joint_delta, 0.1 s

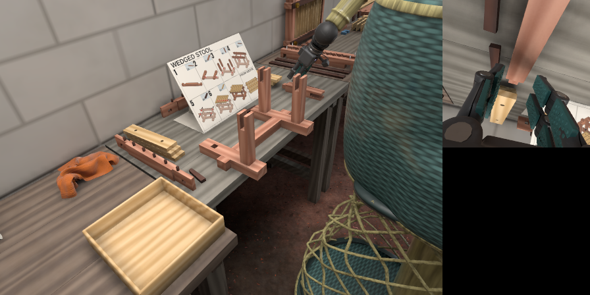R joints 139 44 16 134 -135 -35 -85, 638 -277 885, 52 7 -85, -15 99 0, 45. Torso joints 619. Base. Camera -180 743 1438, 67 -46 -59, -62 -78 -10

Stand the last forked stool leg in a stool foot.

R481513505498475495509500 B500500500
